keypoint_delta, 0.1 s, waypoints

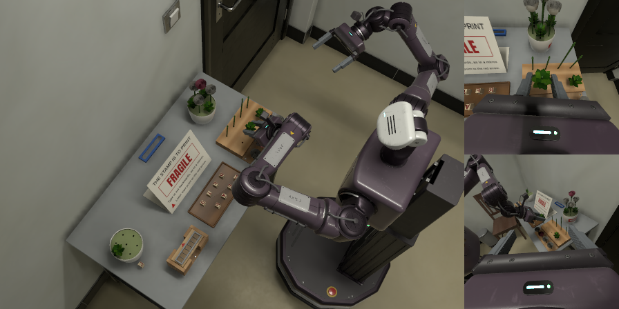R 368 1423 1015, -79 38 -49, -47 13 87, 110. L 123 1627 846, -57 67 47, 64 0 77, 38. Base. Camera 2565, 3 91 41, 100 -3 0

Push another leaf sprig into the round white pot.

R500500500500501501500500501 L436493427481501480501501494 B499500500
